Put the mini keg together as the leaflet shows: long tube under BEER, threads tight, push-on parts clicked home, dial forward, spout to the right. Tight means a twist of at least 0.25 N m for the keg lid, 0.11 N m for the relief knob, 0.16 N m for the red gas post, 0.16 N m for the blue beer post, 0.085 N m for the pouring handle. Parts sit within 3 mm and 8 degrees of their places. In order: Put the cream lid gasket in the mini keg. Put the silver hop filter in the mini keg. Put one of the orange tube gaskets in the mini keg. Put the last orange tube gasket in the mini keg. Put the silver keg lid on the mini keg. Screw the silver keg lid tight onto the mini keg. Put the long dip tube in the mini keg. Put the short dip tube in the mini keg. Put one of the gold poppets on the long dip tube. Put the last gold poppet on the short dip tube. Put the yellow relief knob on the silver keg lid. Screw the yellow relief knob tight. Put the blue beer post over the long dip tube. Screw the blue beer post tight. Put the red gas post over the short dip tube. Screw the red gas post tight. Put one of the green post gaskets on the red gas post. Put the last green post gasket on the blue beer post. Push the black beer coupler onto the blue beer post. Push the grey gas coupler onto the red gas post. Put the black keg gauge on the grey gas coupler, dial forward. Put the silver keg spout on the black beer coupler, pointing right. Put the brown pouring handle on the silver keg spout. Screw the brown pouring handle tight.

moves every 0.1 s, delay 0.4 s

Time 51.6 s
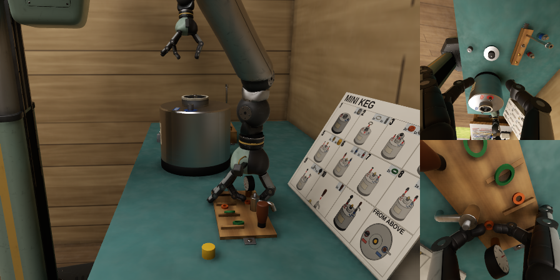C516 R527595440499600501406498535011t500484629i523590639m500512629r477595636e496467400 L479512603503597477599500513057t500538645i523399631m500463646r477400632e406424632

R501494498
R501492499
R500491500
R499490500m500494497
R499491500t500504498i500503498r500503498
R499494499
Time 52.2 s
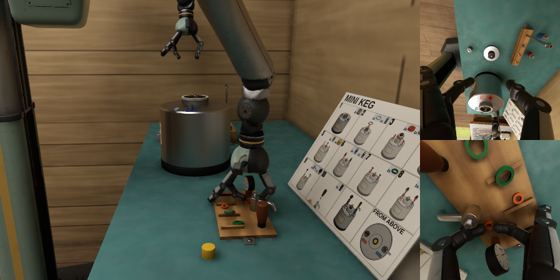C516 R527593439499600500406499535011t500484629i523589640m500512630r477590639e496466399 L479512603503597477599501513057t500538645i523399631m500463646r477400632e406424632

Ri500502499r500502499 L499500499
hold
hold
R499492500
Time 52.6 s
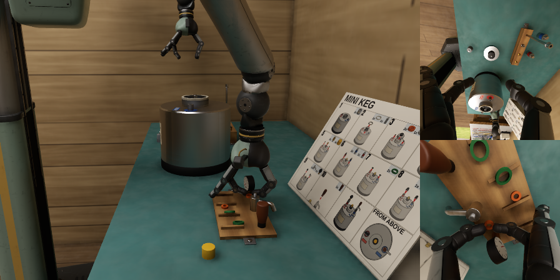C516 R528590439500600500406500535011t500484629i523588641m500512630r477588641e496464398 L479512603503597477599500513057t500538645i523399631m500463646r477400632e406424632

R499482500
R499468501e501481493
R498457504e501476492
R496451509e500475492
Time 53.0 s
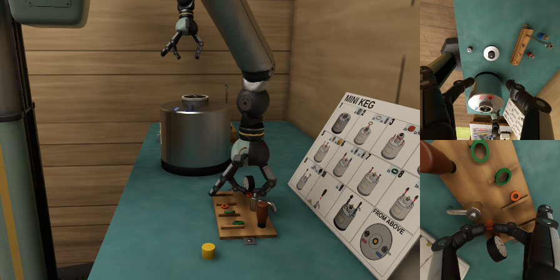C516 R527589439500600500406500535011t500484629i523589640m500512630r477589640e496463397 L479512603503597477599500513057t500538645i523399631m500463646r477400632e406424632

R494451515e501477496
R492452522500502501500e504479503
R490455526500503501500
R488460532500503501500
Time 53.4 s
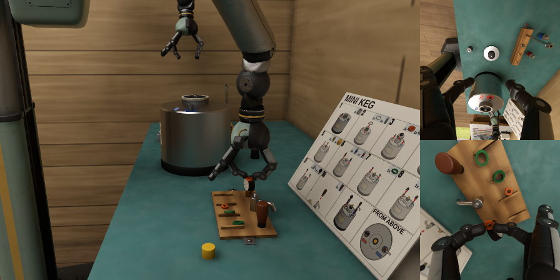C516 R527574441501600500406501535011t500484629i523589640m500512630r477589640e495453392 L479512603503597477599500513057t500538645i523399631m500463646r477400632e406424632

R487463537500504501500
R486467540500503501500
R485470542500503501500e514487528
R484474543500503501500e514485533
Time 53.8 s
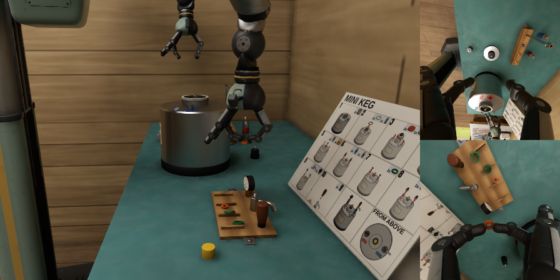C516 R524553451500600500407500538011t500484629i523589640m500512630r477589640e497444393 L479512603503597477599501513057t500538645i523399631m500463646r477400632e406424632

R484477545500503501500e513481540
R483481546500503501500e512483543
R483483547500503501500e510487542
R483486549501503501500e507484547 L499498499500500499500
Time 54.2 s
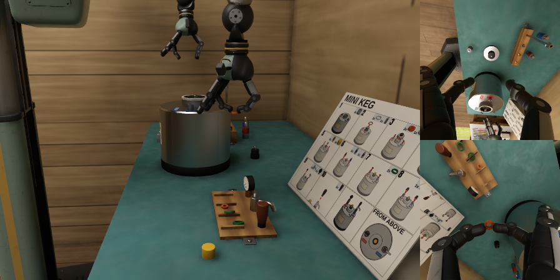C516 R517538472499600501410499543011t500484629i523589640m500512630r477589640e502438405 L479512603503597477599500513057t500538645i523399631m500463646r477400632e406423632

R482491548501503500500e504488548
R482491548501503500500e502495546
R482492548501503501500e500500546
R483492549501503500500e497500548
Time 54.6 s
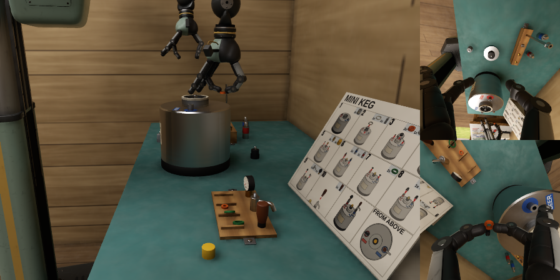C516 R509531493498600501412498547011t500484629i523589640m500512630r477589640e506431425 L479512603503597477599500513057t500538645i523399631m500463646r477400632e406424632

R483492548501504500500e493495549
R483494545501504500500e490490546
R485497539501503500500e489494541
R489502529501502500500e492504530
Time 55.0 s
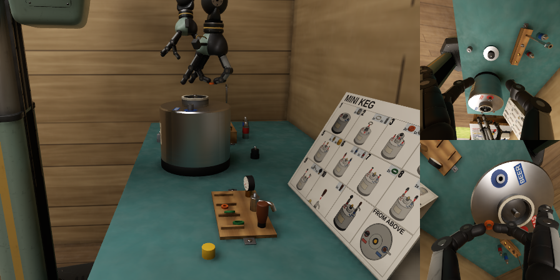C516 R503528512498600502414497551011t500484629i523589640m500512630r477589640e506429445 L479512603503597477599500513057t500538645i523399631m500463646r477400632e405424633

R493507518
R495512512
R496515508
R497518505
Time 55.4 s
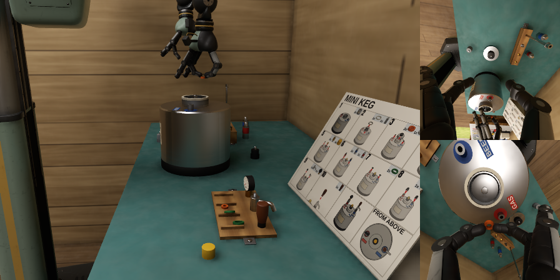C516 R496527533498600502417497556011t500484629i523589640m500512630r477589640e502427463 L479512603503597477599500513057t500538645i523399631m500463646r477400632e405424633

R498518502
R498516500
R499513499
R499508498
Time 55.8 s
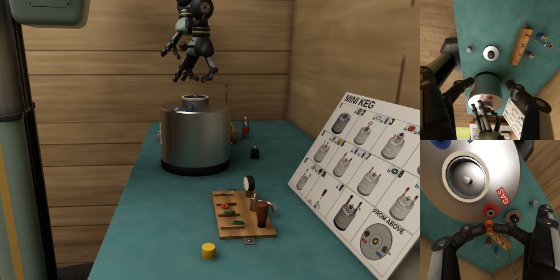C516 R494534538498600502417497556011t500484629i523589640m500512630r477589640e501432468 L479512603503597477599500513057t500538645i523399631m500463646r477400632e405424632

hold
Rt500503499i500499500m500493496r500499500
hold
hold
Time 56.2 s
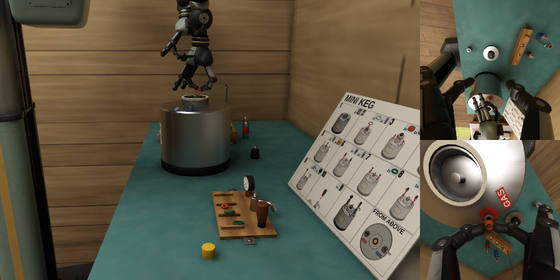C516 R494539538498600503417497556011t500484629i523589640m500512630r477589640e501436469 L479512603503597477599500513057t500538645i523399631m500463646r477400632e405424632

R499502498501500500500t500504498i500496502r500496502
R499505498502500499500i500494503m500494497r500494503
R499506498
R499504498i500495503r500495503
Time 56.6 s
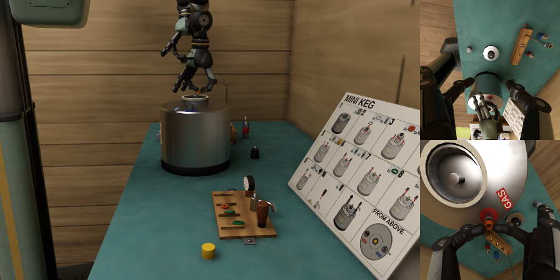C516 R494540538498600503417497556010t500484629i523588640m500511629r477588640e501436469 L479512603503597477599500513057t500538645i523399631m500463646r477400632e405424632

Ri500495502r500495502
hold
hold
Rt500502499i500501500m500497498r500501500
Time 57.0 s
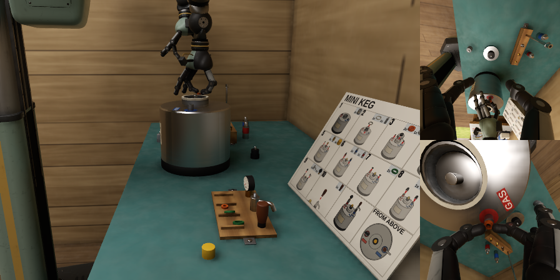C516 R494542538499600504417496556010t500484629i523583643m500511629r477583643e501438468 L479512603503597477599500513057t500538645i523399631m500463646r477400632e405424632

Rt500500501i500502499m500499500r500502499
Rt500499500m500501500
hold
Rt500498500i500501500m500502500r500501500
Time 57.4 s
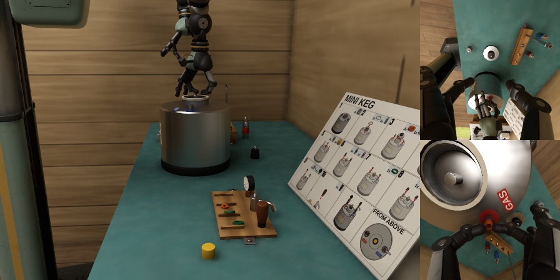C516 R494542538499600504417497556010t500484629i523578645m500511629r477578645e501438468 L479512603503597477599500513057t500538645i523399631m500463646r477400632e405424632

Rt500497500m500502500
Rt500494500m500505500
Rt500496500i500508496m500505500r500508496
Rt500498500i500514492m500504501r500514492
